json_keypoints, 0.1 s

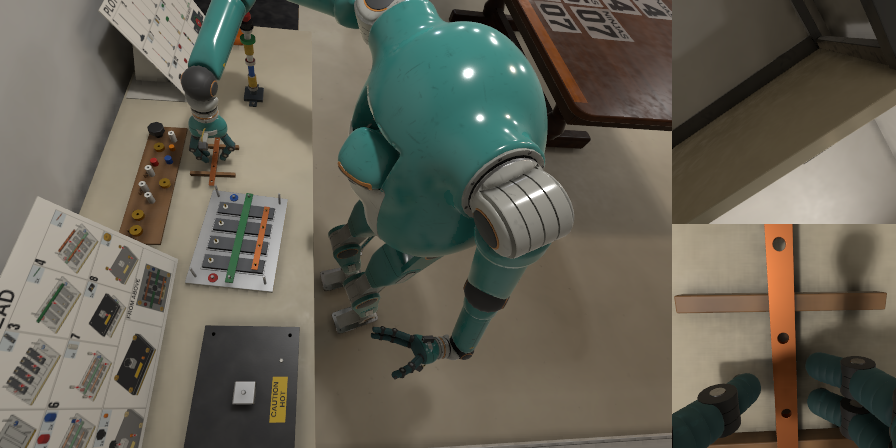R 434 -279 791, 5 -1 -100, 98 -21 6, 26, tips 0 -22 146, 12 21 147, -12 21 147. L 102 323 610, 97 -19 14, 7 81 58, 126, tips 0 75 145, 12 -74 147, -12 -74 147. Base. Camera 381 390 1544, -24 -44 -86, -95 29 12
{"right": {"points": [427.4, -277.2, 910.6, 411.5, -274.0, 789.5, 456.2, -283.8, 792.0], "thumb": [0.0, -22.1, 145.7], "index": [11.5, 20.5, 146.6], "middle": [-11.5, 21.0, 146.7]}, "left": {"points": [-14.8, 344.9, 592.9, 107.0, 381.6, 652.5, 96.7, 263.4, 567.2], "thumb": [0.0, 75.1, 145.4], "index": [11.5, -74.1, 146.5], "middle": [-11.5, -74.1, 146.5]}, "base": [0.0, 0.0, 0.000]}

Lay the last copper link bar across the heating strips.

{"right": {"points": [427.0, -276.9, 902.2, 411.3, -273.5, 781.1, 456.1, -283.4, 783.7], "thumb": [0.0, -22.2, 145.6], "index": [11.5, 20.8, 146.5], "middle": [-11.5, 20.7, 146.8]}, "base": [0.1, 0.1, 0.000]}
